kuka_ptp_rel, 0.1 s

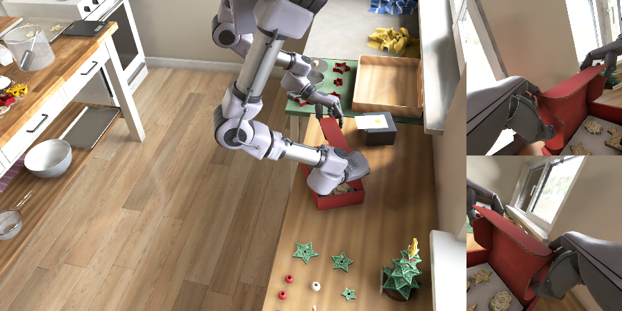R joints -32 3 94 88 -32 -88, 243 -118 169, 28 39 -88, 82 38 43, 25, tips 15 19 125, 23 75 125, 5 44 74, -11 40 66, -27 38 60. L joints -29 4 89 93 -41 -86, 236 96 171, 20 -54 -82, -82 37 -44, 23, tips 15 -21 125, 23 -74 126, 5 -43 74, -11 -40 66, -27 -37 60. Torso joints 766. Base. Camera -113 -967 1138, -1 71 -70, 99 -8 -10

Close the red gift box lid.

R: PTP_REL {A1 0.17, A2 0.18, A3 -1.47, A4 0.99, A5 -0.04, A6 -1.00}
R: GRIP(25.0)
L: PTP_REL {A1 0.14, A2 0.27, A3 -2.34, A4 3.42, A5 -0.50, A6 -4.25}
L: GRIP(22.8)
